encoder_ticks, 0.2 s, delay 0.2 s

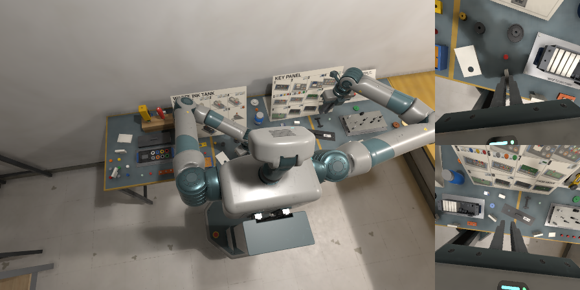R joints 112 84 -113 127 -89 88 -137, 415 -462 260, 0 0 -100, 0 -100 0, 16. L joints 72 6 -113 124 -119 81 -31, 311 -37 41, 0 0 -100, 42 -91 0, 9. Torso joints 849. Base. Camera -93 177 1265, 38 -5 -92, -16 -99 -1
3328,3008,764,3497,1040,3052,486,16,2862,2113,765,3463,692,2975,1700,9,849,0,0,2048

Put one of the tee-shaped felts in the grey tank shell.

3328,3008,764,3497,1040,3052,486,16,2874,2111,777,3475,708,2983,1706,0,849,0,0,2048
